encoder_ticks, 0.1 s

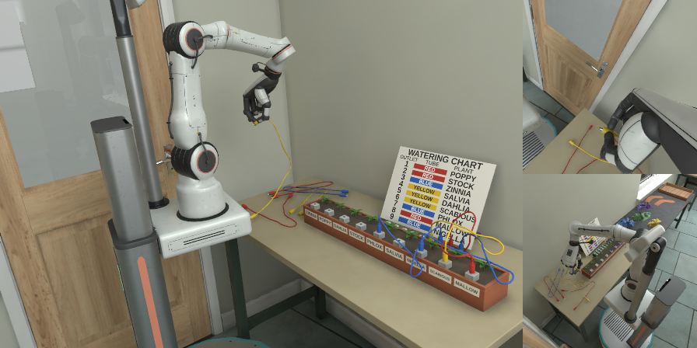R joints -20 -2 108 -119 -95 117, 387 241 1189, -8 -12 -99, -29 95 -9, 0, tips 24 52 155, 26 79 157, 9 64 89, -14 61 79, -31 59 72. Torso joints 589. Base. Camera -261 -1296 1558, 36 87 -33, 90 -41 -10
1817,2027,3276,698,962,3377,0,24,52,155,26,79,157,9,64,89,-14,61,79,-31,59,72,589,0,0,2048

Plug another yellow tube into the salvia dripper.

1870,1972,3251,740,875,3383,0,27,71,145,30,61,146,9,64,88,-15,61,79,-31,59,73,589,0,0,2048
